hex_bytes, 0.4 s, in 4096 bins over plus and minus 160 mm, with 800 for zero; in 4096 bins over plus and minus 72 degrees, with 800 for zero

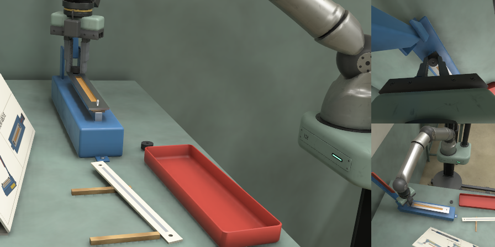R -223 318 1329, 0 100 1, 99 0 -16, 23. Camera 422, 3 31 95, 100 -9 0

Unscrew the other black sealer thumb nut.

8058087FF8018017F6AFF
